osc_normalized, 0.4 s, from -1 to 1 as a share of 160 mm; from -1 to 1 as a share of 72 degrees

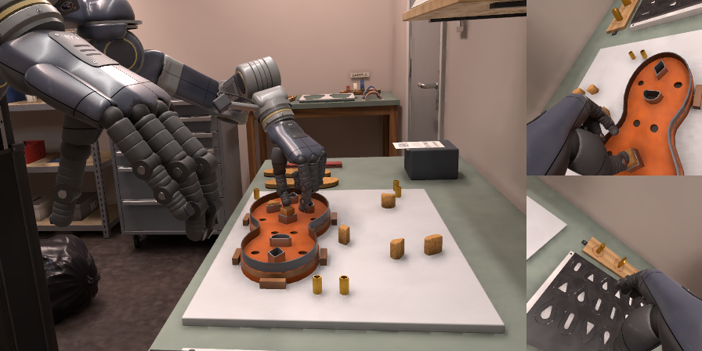R 417 -443 215, 0 0 -100, 100 0 0, 96, tips 15 -12 123, 21 106 124, 4 106 125, -13 107 122, -28 104 102. L 467 48 71, -3 -4 -100, -77 64 0, 14, tips 15 -26 124, 15 -67 125, 7 -44 74, -10 -41 65, -21 -39 59. Base. Camera 593 -780 331, -20 95 -24, 98 20 -6

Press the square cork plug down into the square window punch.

[-0.002, 0.001, 0.001, 0.000, 0.000, 0.000, -1.00, 0.000, 0.000, 0.000, 0.000, 0.000, 0.000, 0.000, 0.000, 0.000, 0.000, 0.000, 0.000, 0.000, 0.000, 0.000, 0.006, -0.002, -0.088, 0.000, 0.000, 0.000, 0.72, 0.000, 0.000, 0.000, 0.000, 0.000, 0.000, 0.000, 0.000, 0.000, 0.000, 0.000, 0.000, 0.000, 0.000, 0.000, 0.000, 0.000, 0.000]
